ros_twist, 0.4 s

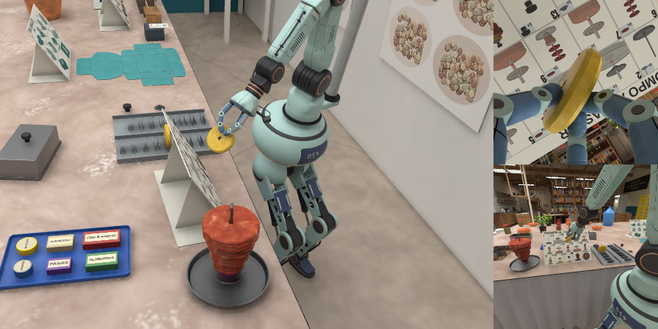R 79 -480 254, 6 -71 -70, 35 -64 68, 13, tips 0 -22 147, 7 7 144, -9 7 144. Base. Camera 1196 -1258 1060, -65 51 -56, 58 81 6

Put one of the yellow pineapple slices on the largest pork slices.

twist: {linear: {x: 0.246, y: -0.098, z: 0.058}, angular: {x: -0.43, y: -0.27, z: 0.30}}
gripper: {position: 0.000}
thumb: {thumb_x: 0.000, thumb_y: 0.000, thumb_z: 0.000}
index: {index_x: 0.000, index_y: 0.000, index_z: 0.000}
middle: {middle_x: 0.000, middle_y: 0.000, middle_z: 0.000}
cmd_vel: {linear: {x: 0.000, y: 0.000}, angular: {z: 0.000}}
